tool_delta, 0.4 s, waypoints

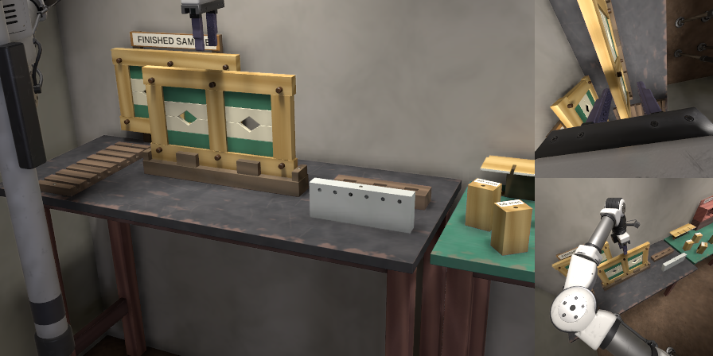R -153 277 1553, 0 100 0, -45 0 -89, 46. Base. Camera 630, -2 37 93, 100 4 0

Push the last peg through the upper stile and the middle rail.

R501557469500500500500 B500500500
